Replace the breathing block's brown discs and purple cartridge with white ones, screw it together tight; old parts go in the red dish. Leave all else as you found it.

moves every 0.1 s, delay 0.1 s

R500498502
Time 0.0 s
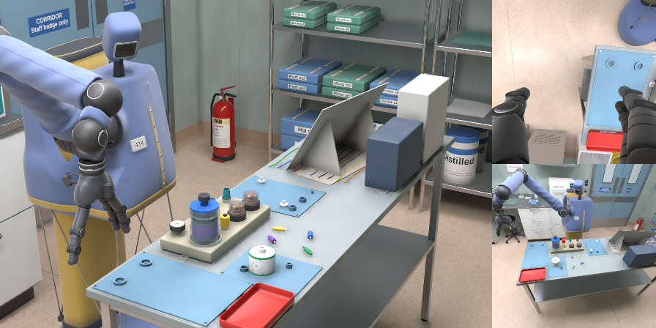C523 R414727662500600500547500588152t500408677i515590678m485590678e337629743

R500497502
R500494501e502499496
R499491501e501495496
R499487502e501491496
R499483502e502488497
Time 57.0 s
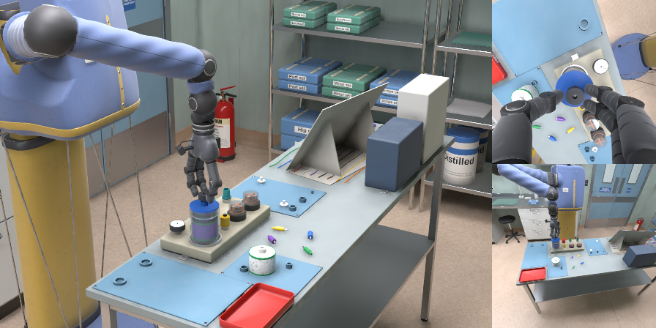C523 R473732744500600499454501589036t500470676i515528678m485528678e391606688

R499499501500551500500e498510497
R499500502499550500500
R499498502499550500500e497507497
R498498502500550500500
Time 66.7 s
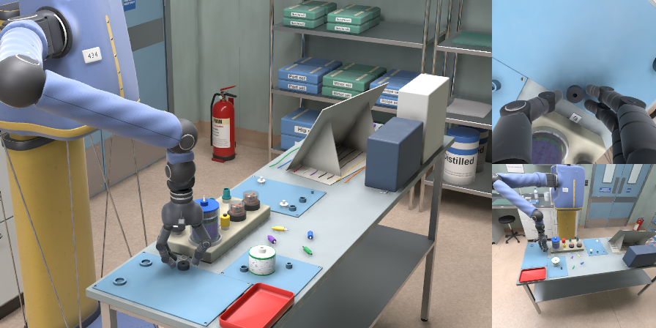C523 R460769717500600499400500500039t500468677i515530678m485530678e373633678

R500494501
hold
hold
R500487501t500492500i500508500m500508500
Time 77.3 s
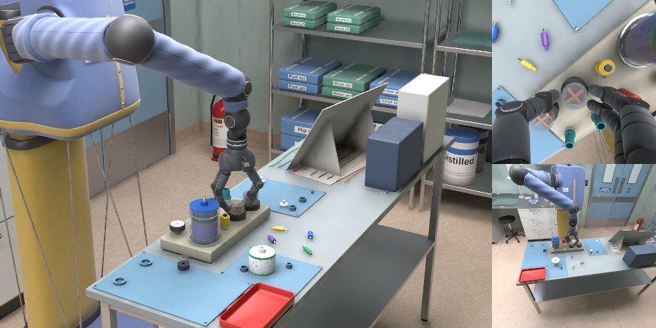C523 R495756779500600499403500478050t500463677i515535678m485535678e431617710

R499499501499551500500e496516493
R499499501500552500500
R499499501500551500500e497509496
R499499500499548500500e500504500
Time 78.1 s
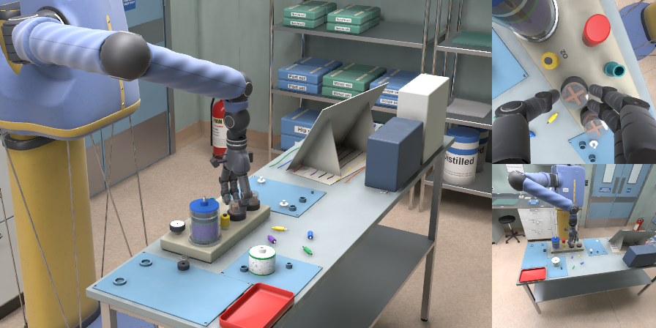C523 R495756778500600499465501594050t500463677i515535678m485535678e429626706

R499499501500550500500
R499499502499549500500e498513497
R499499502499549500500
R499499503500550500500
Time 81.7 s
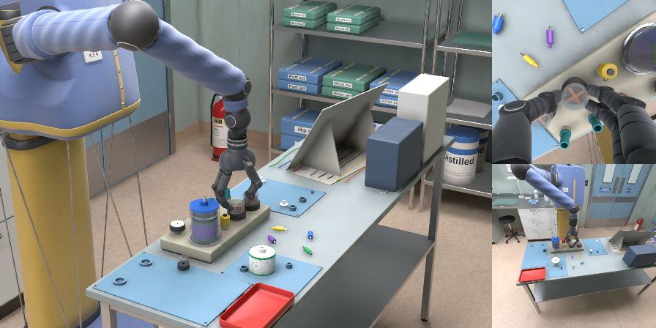C523 R495756778500600499413499451039t500469676i515530678m485530678e434609715

R498498504501448500500
R498498503500448500500
R498498503500449500500e505485511
R498498503500449500500
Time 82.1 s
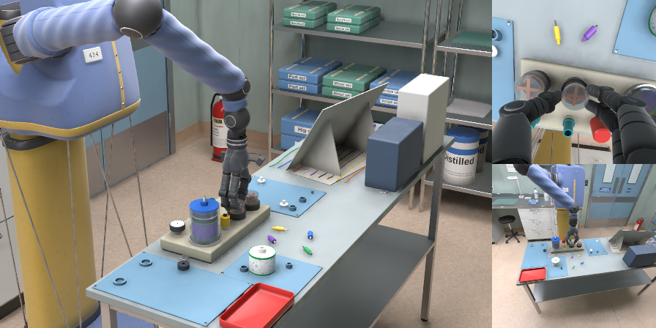C523 R495756779500600499469499405039t500469676i515530678m485531678e436602719

R497498502501449500500
R497498502501448500500e504485512
R497498501500448501500
R498498501500456501500
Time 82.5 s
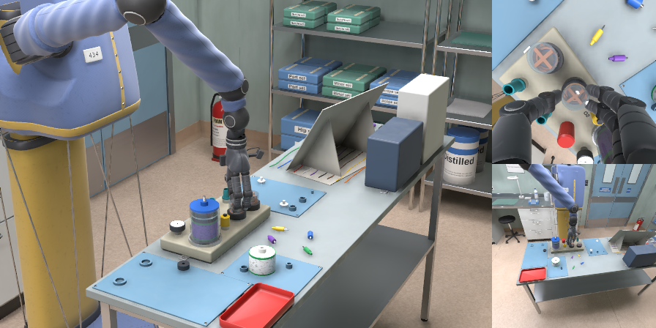C523 R494756779501600499541499409039t500469676i515530678m485531678e437595724

R498498502500475500500
hold
hold
R499499501500500500500
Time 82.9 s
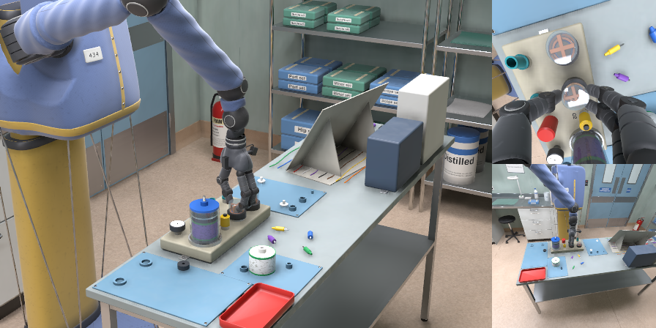C523 R494756779501600499567499426039t500469676i515530678m485531678e439591728

hold
hold
hold
R500499501500500500500
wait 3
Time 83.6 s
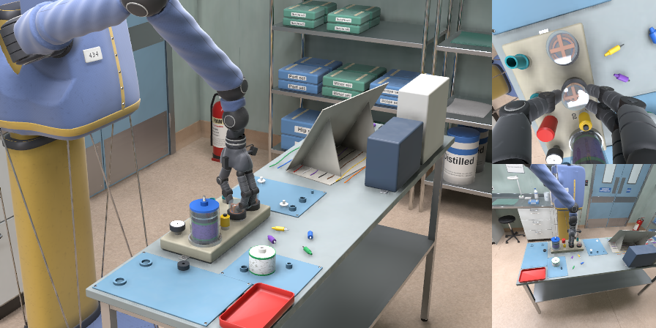C523 R494756779501600499568499427039t500469676i515530678m485531678e439591728

hold
R499498501500502500500t500511497i500490498m500489497e498507494
R498498501500504501500t500501500i500499500m500499500e496511489
R498498501500504501500t500499500i500501500m500501500e496514488
R498498502500507500500t500498500i500503500m500503500e495518486
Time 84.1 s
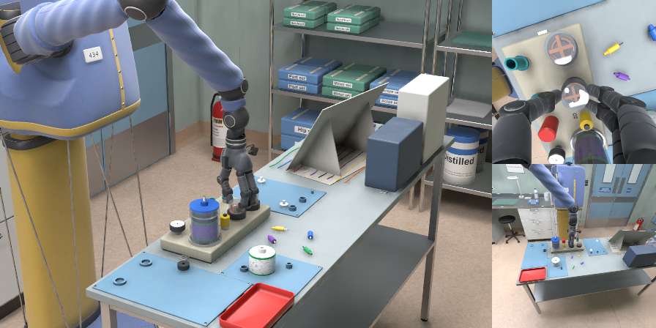C523 R494756779500600499565499424041t500468677i515531678m485531678e438593726

R499499502500523500500t500497500i500503500m500503500e491533476
R499499502500541500500i500503500m500503500
R500499501499550500500
R501499502499552500500
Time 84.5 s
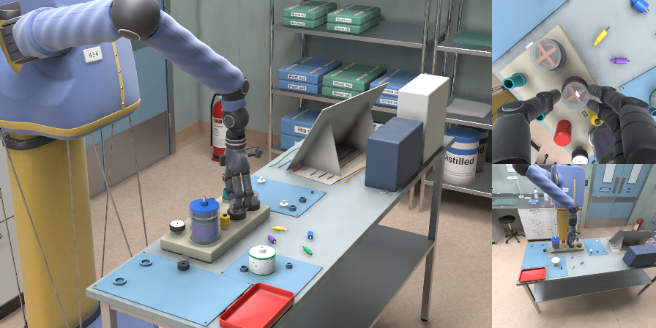C523 R494756779500600500530499405047t500465677i515534678m485535678e435603718

R501499503500552500500t500499500
R501499501500552500500i500501500
R501499501499552500500t500499500e496517491
R501499501499552500500t500499500
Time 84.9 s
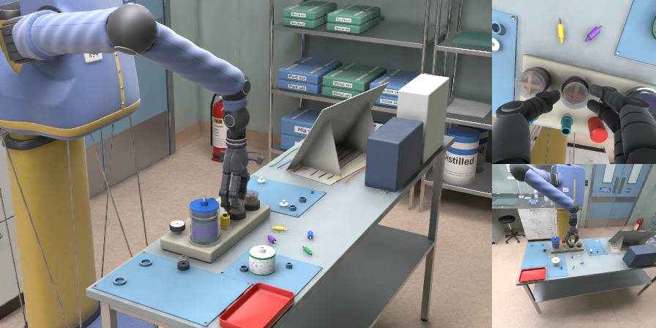C523 R495756779500600500457500410049t500464677i515535678m485536678e433611713

R500499501499552500500t500499500e496515492
R500499501500552500500
R501499501500552500500
R500499500499552500500e496517493
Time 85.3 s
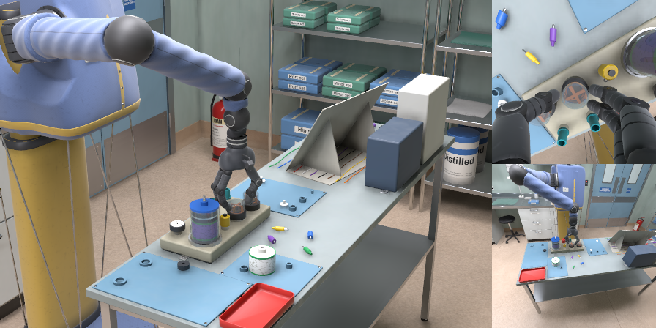C523 R495756779500600500407500463050t500463677i515536678m485536678e431617710

R500499501499552500500
R499499502500550500500e497512496
R499499501500548500500e499505499
R499498500499547500500
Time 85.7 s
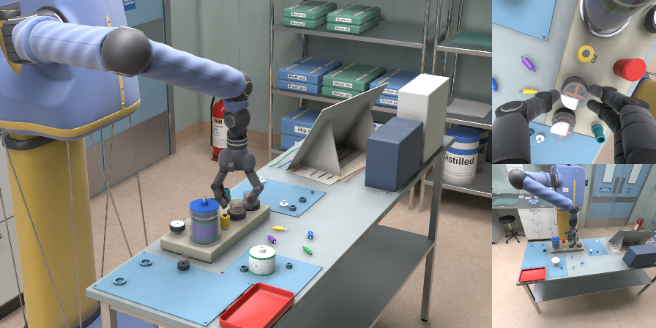C523 R495756778500600499406500535050t500463677i515536678m485536678e430623707

R499498501499548500500e498508497
R499499501500549500500
R499499501500550500500
R499500501500550500500e497515496
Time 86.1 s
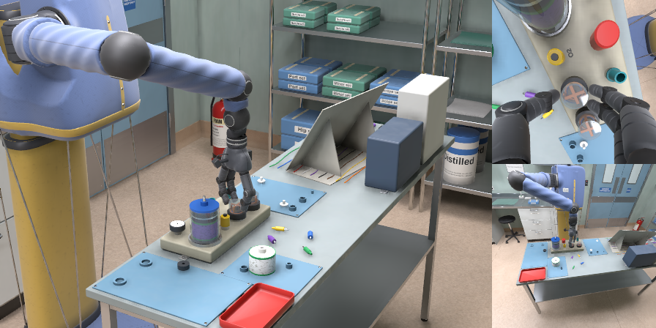C523 R495756778500600499450501587050t500463677i515536678m485536678e429626706

R499499502500550500500
R499499502500550500500
R499499502499550500500e498514497
R499499501499550500500
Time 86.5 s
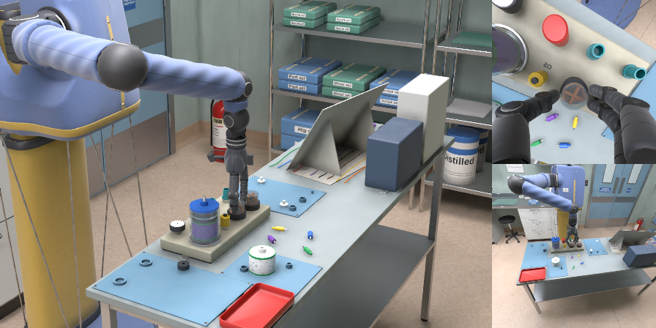C523 R494756778500600499520500598050t500463677i515536678m485536678e427632704

R499499502500549500500
R499499502500550500500e496514496
R499498501500549500500
R500499502500534500500
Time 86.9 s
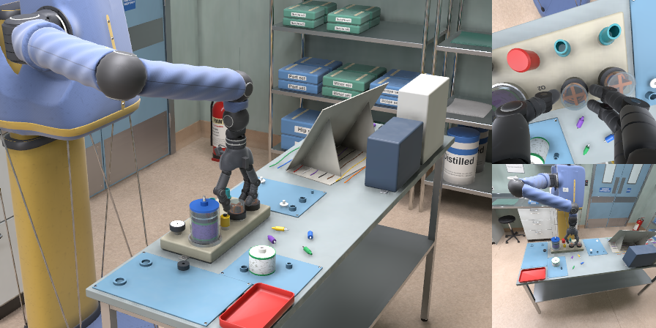C523 R494756778500600499580500560050t500463677i515536678m485536678e426637703

hold
hold
R499498502499500500500
hold
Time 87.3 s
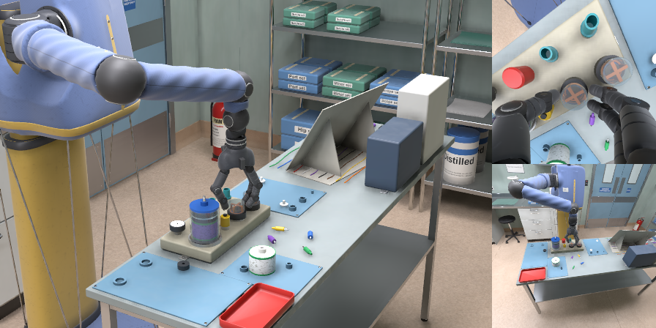C523 R494756778500600499591500542050t500463677i515536678m485536678e426639703

R500499501500500500500
R500499501
Rt500502500i500497500m500497500e499498499
R499499502500499500500t500505500i500495500m500495500e501492501
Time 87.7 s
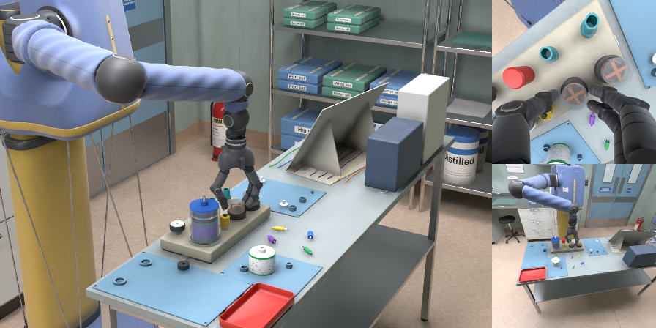C523 R494756778500600499591500542050t500463677i515536678m485536678e426639703

R500499501500498500500i500495500m500495500e501490501
R500498501500497500500t500505500i500495500m500495500e501489501
R500498501500496500500t500499500i500495500m500494500e501489501
Ri500495500m500499500e501491501
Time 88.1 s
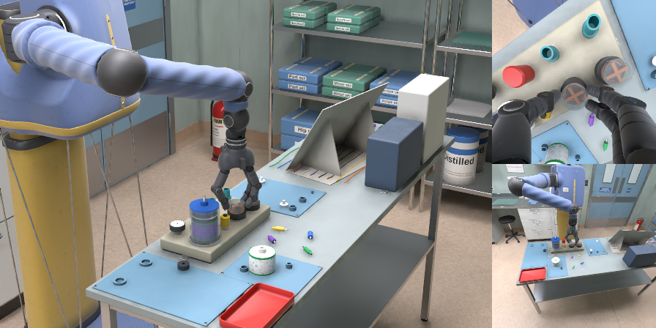C523 R494756778500600499589500545042t500466677i515531678m485531679e427635704

R499499501500496500500t500507498i500495498m500495498
R499499501500482500500t500517495i500491497m500490496
R499499501500464500500t500524492i500485495m500483495
R500498501500453500500i500484495e502489503
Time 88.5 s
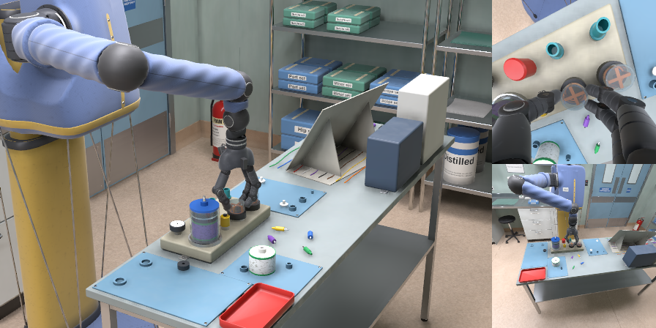C523 R494756778500600499580500561040t500468676i515529678m485530678e427632704

R500498501500450500500m500483495
R500497501500450500500
R500498501500450500500e503487504
R500498501500450500500
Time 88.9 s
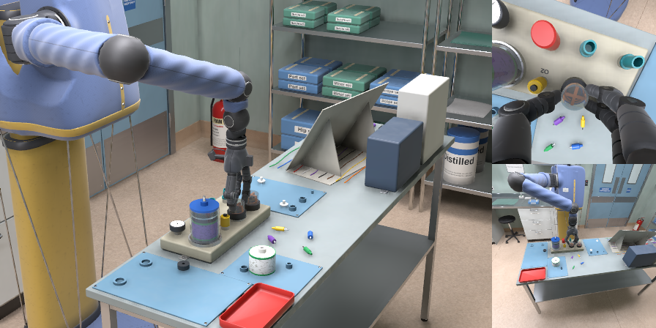C523 R494756778500600500521501598039t500468676i515529678m485530678e428627706

R500497502500451500500
R500497502500453500500e500499500
R500498502500453500500
R500498502500451500500e502491503
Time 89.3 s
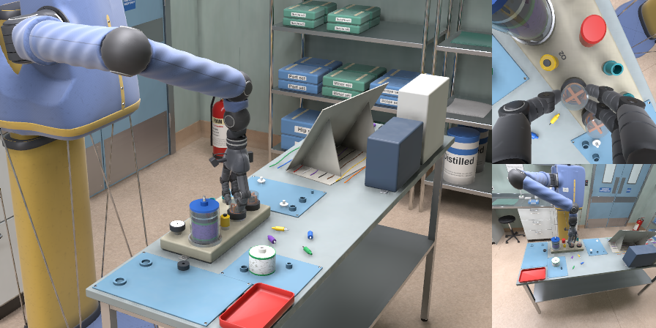C523 R495756778500600499453500588039t500468676i515529678m485529678e429623707

R500497502500449499500
R500497502500448500500e503486505
R500498502500448500500
R501498502500448500500e505484508
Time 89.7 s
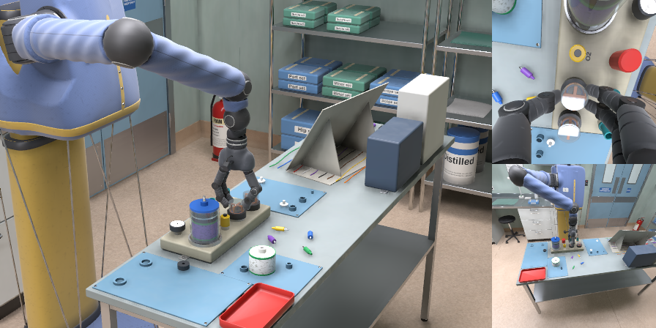C523 R495756778500600499406500534039t500468676i515529678m485530678e431618709

R500497502500448500500
R500497503500448500500
R500498503501448500500e503486507
R500497502501448500500
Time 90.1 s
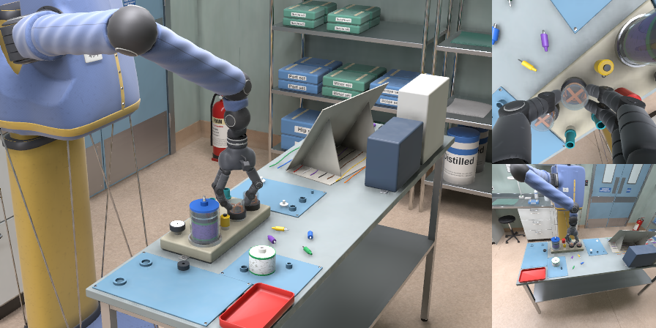C523 R495756778500600499408499461039t500469676i515529678m485530678e433612713

R499497502500448500500
R499498502500448500500e505484510
R499497502500448500500
R499497502501448500500
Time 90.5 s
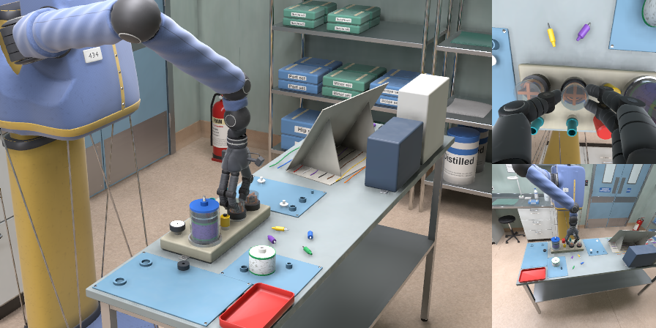C523 R495756779500600499459499409039t500468676i515529678m485530678e435605717

R499497502501448500500
R499497502501448500500e505484512
R499497502500448500500
R499497502500449500500
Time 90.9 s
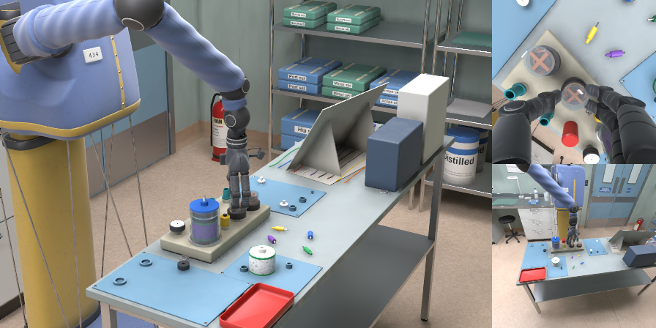C523 R495756779500600499532499405039t500468676i515529678m485530678e437598722

R499497502500465500500
R499498502501485500500
hold
hold
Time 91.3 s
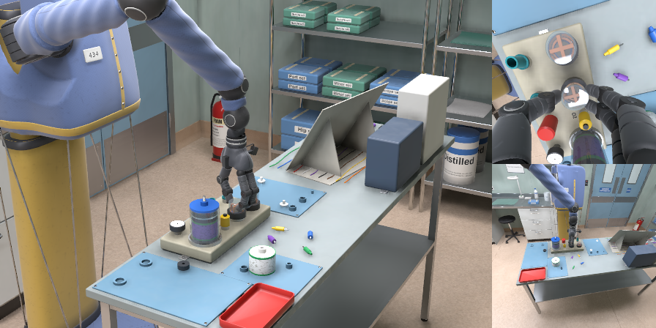C523 R494756779500600499567499426039t500468676i515529678m485530678e438593726

R499498502500502500500t500518495i500486496m500485496
R499498502500503500500t500507499i500494499m500494499e497509493
R499498502500503500500t500499500i500501500m500501500e497510492
R499498502500507500500t500498500i500502500m500502500
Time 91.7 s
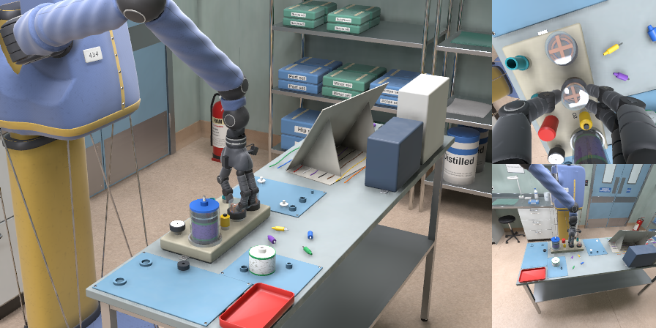C523 R494755779501600499566499425040t500468676i515530678m485531678e437594725

R500498502500523500500t500497500i500503500m500502500
R500499502500541501500t500497500i500503500m500502500
R500499501500550501500
R500499501499552500500t500499500e495518487
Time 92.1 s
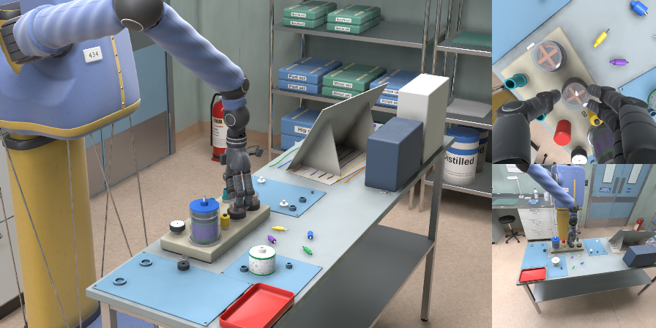C523 R494755779500600499531499405047t500465676i515534678m485534678e436598721

R500499501499552500500
R500499502499552500500i500501500m500501500e496518489
R500499501500552500500t500499500
R501499501500551500500i500501500e495516490
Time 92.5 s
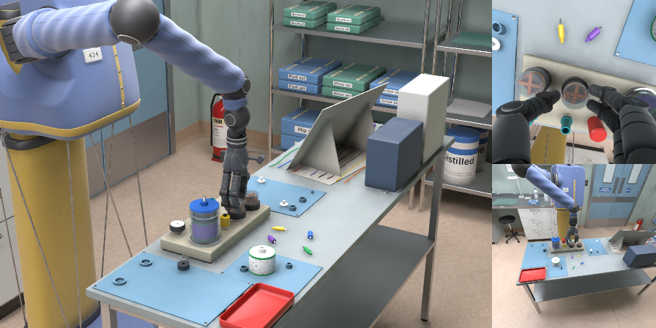C523 R495755779500600499458499409048t500464676i515534678m485535678e434605716

R501499500499551500500i500501500
R500499500499552500500t500499500
R500499501499552500500
R500499501499552500500e496515492
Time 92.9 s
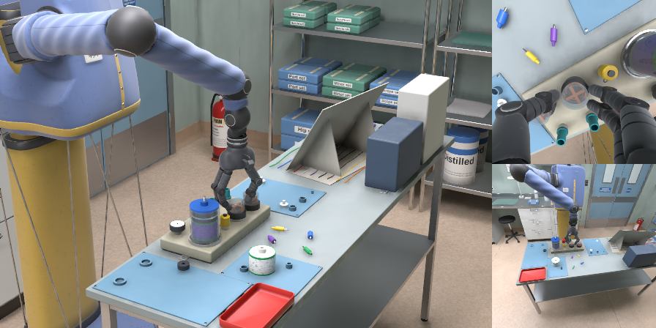C523 R495755778500600499408500462050t500463676i515535678m485535678e432612712

R499499501500552500500m500501500
R500498501500552500500
R499499500499551500500e496516493
R500499501499551500500
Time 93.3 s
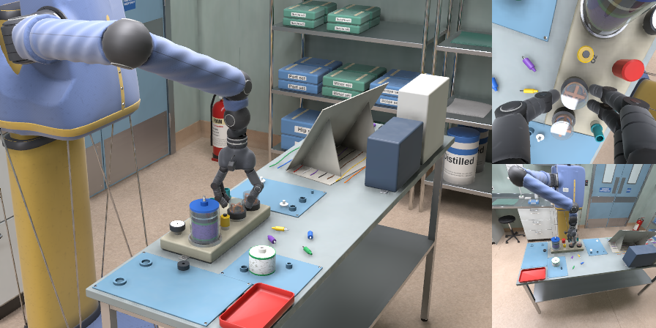C523 R495755778500600500406500535050t500463676i515535678m485536678e430619709

R499499502499552500500e498515496
R499499502500552500500
R499498501500552500500e496513495
R499499501500551500500
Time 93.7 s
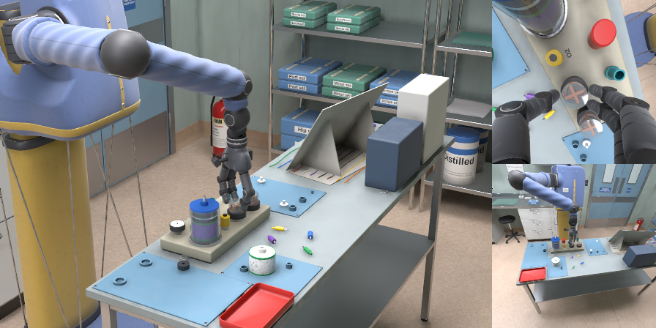C523 R495755778500600499455501589050t500463676i515535678m485536678e429624707

R499499501499550500500
R499499502499550500500
R499499502500550500500e496513495
R499499502500549500500
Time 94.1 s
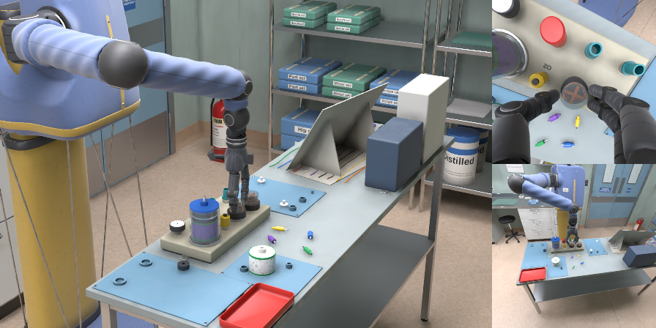C523 R494755778500600499526501597050t500463676i515535678m485536678e428630705

R499499501500549500500
R498500502500550500500e497515498
R499498501499542500500
R499499502499524500500
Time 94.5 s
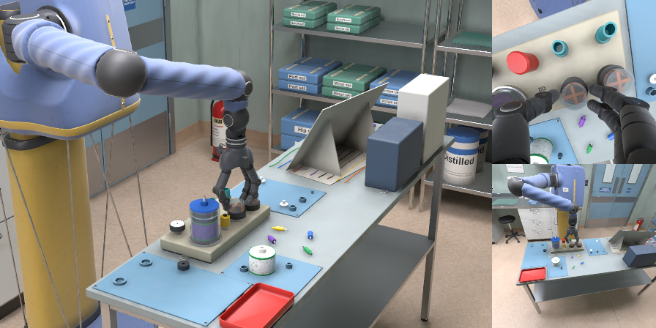C523 R494755778500600499582500557050t500463676i515535678m485536678e426635703

R500498502500508500500
hold
hold
R500499502500498500500t500504501i500495500m500494500e501496501
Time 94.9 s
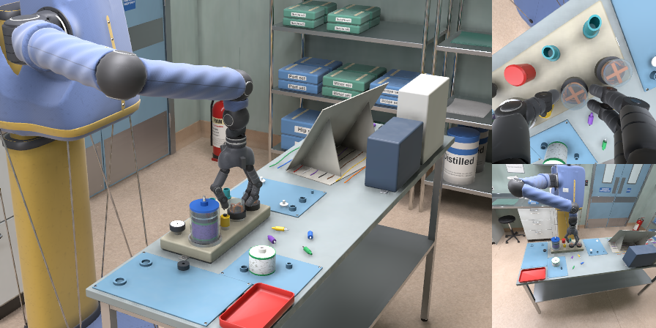C523 R494755778500600499589500546050t500463676i515535678m485536678e426636703

R500499502500497500500e502490502
R500498502500497500500t500505500i500495500m500494500e502486502
R499499501500497500500t500500499i500495500m500494500e502488503
R500499501500497500500i500495500m500499500e500493500
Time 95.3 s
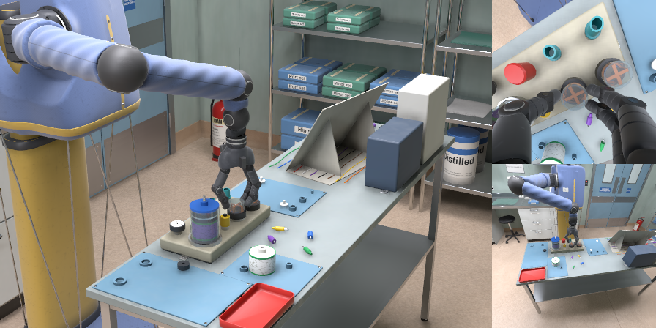C523 R494755778500600499587500549043t500466677i515531678m485531679e427633704

R499499501500493500500t500502500i500499500m500498500e499498499
R499498500500477500500t500510498i500495498m500493498
R499499501500460500500t500519495i500489496m500487496e502492503
R500498501500451500500t500523493i500482495m500481494
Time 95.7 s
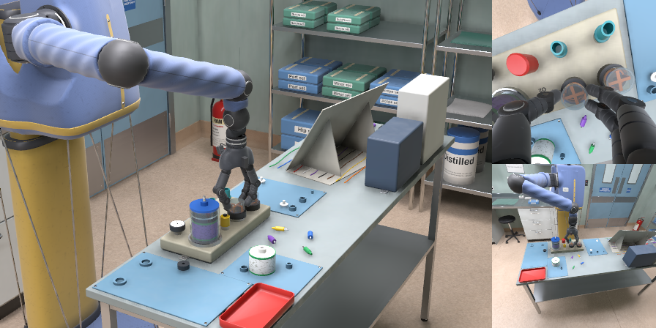C523 R494755778500600499574500567041t500467677i515530678m485530679e427630705

R501498502500449500500i500483495e503487504
R501498502500451500500i500483495
R500498501500453500500
R500498501500454500500
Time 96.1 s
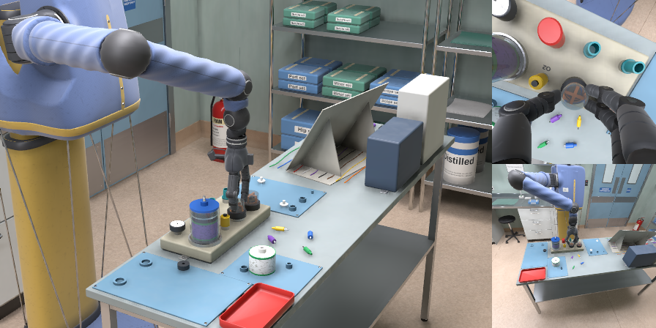C523 R495755778500600499512501599039t500468676i515529678m485529678e429624707

R501498502500453500500
R501498502500451500500
R501498502500449500500
R501498502501449500500
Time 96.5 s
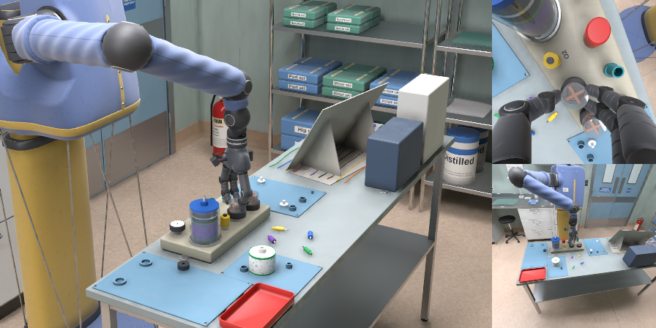C523 R495755778500600499446501584039t500468676i515529678m485529678e430620708

R500498502501449500500
R500498502500449500500e503485506
R500498502500449500500
R500498503500449500500
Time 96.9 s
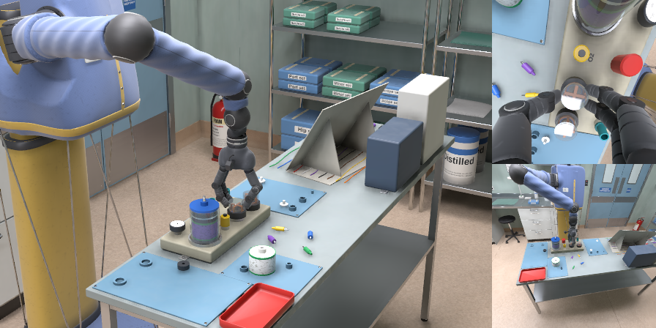C523 R495755778500600499403500526039t500468676i515529678m485529678e431615711

R500498503501449500500e503487506
R500498503501449500500
R500498502500449500500
R499498503500449500500e505485510
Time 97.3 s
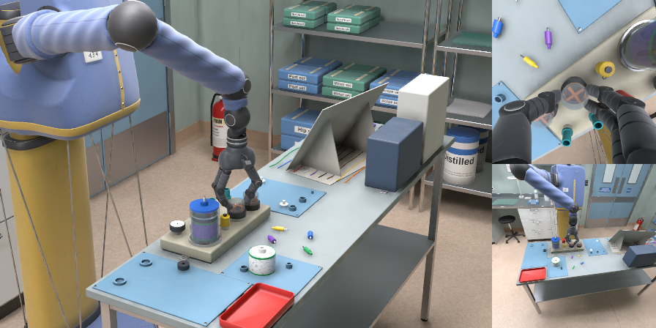C523 R495755779500600499411500455039t500468676i515529678m485529678e433609714

R499498503500449500500
R499498503500449500500
R499498502501450500500e504485510
R499498502501449500500
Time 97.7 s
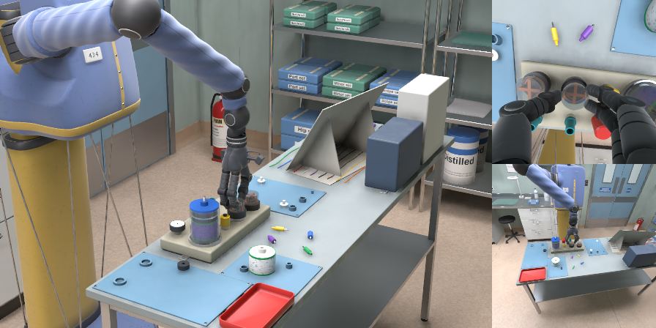C523 R495755779500600499464499407039t500468676i515530678m485530678e435602718

R499498502500449500500
R498498501500449500500
R498498501500449500500e505486513
R499497501500457500500
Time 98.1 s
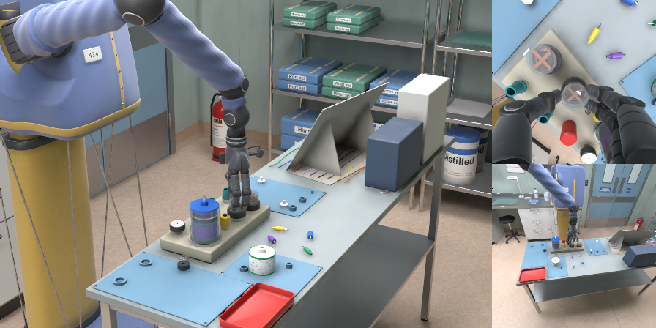C523 R494755779500600499536499407039t500468676i515530678m485530678e437595723

R499495502500476500500e499497501
R499495501e496505493
R499496501e497506493
hold
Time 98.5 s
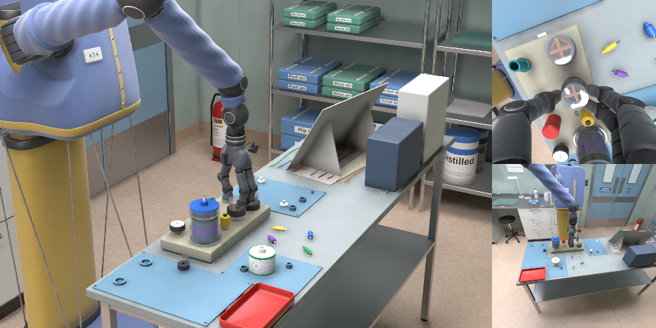C523 R494754779500600499562499422039t500468676i515529678m485530678e437592725

R500499502500500500500
hold
hold
R500487501
